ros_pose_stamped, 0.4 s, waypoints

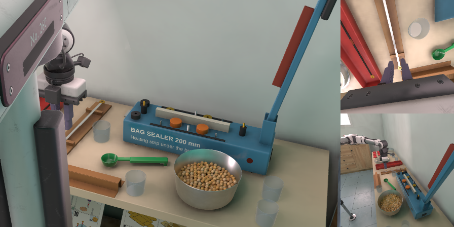R 664 -49 70, 0 -1 -100, -27 -96 1, 20. Base. Camera -300 -310 710, 85 0 -52, 4 -100 7
pose: {position: {x: 0.6643, y: -0.0490, z: 0.0697}, orientation: {x: 0.990, y: -0.139, z: -0.002, w: 0.003}}
gripper: {position: 0.0197}
base: {forward: 0.0000, left: 0.0000, turn_left: 0.000}

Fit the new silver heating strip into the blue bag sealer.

pose: {position: {x: 0.7393, y: -0.0710, z: 0.0452}, orientation: {x: 0.989, y: -0.147, z: -0.002, w: 0.000}}
base: {forward: 0.0000, left: 0.0001, turn_left: 0.000}
